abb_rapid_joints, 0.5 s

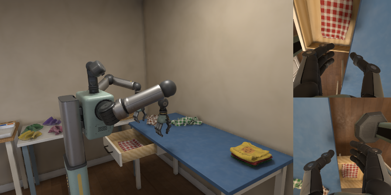R joints 115 28 -114 107 -70 17 -11, 508 -123 1000, 0 3 -100, -100 1 0, 41, tips 0 -30 145, 23 29 147, 0 29 146, -23 29 147. L joints 118 44 -120 109 -74 17 -27, 508 242 1003, -1 -2 -100, 100 1 -1, 41, tips 0 30 145, 23 -28 147, 0 -28 147, -23 -29 147. Torso joints 746. Base. Camera -254 -1243 1559, 48 85 -21, 87 -50 -5
T_ROB_R: MoveAbsJ [114.8,27.9,-114.1,107.2,-70.4,17.3,-11.5], vmax, fine, tool0;
T_ROB_R: g_MoveTo 41.0;
T_ROB_R: Set_thumb [0.0,-30.1,144.8];
T_ROB_R: Set_index [23.0,28.7,147.0];
T_ROB_R: Set_middle [0.0,28.7,146.4];
T_ROB_R: Set_ring [-23.0,28.6,146.6];
T_ROB_L: MoveAbsJ [118.3,44.0,-119.6,109.4,-73.5,16.5,-27.0], vmax, fine, tool0;
T_ROB_L: g_MoveTo 41.0;
T_ROB_L: Set_thumb [0.0,30.2,145.2];
T_ROB_L: Set_index [23.0,-28.4,146.7];
T_ROB_L: Set_middle [0.0,-28.4,146.6];
T_ROB_L: Set_ring [-23.0,-28.7,146.6];
Set_torso [745.5];
Set_base [0.0,0.0,0.0];

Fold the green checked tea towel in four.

T_ROB_R: MoveAbsJ [114.8,27.6,-114.0,107.3,-70.5,17.3,-11.2], vmax, fine, tool0;
T_ROB_R: g_MoveTo 41.3;
T_ROB_R: Set_thumb [0.0,-29.6,144.8];
T_ROB_R: Set_index [23.0,28.8,146.9];
T_ROB_R: Set_middle [0.0,28.5,146.4];
T_ROB_R: Set_ring [-23.0,28.7,146.5];
T_ROB_L: MoveAbsJ [118.4,44.4,-119.6,109.6,-73.5,16.5,-27.2], vmax, fine, tool0;
T_ROB_L: g_MoveTo 41.4;
T_ROB_L: Set_thumb [0.0,30.5,145.2];
T_ROB_L: Set_index [23.0,-28.4,146.6];
T_ROB_L: Set_middle [0.0,-28.1,146.6];
T_ROB_L: Set_ring [-23.0,-28.8,146.5];
Set_base [17.7,-68.5,0.5];
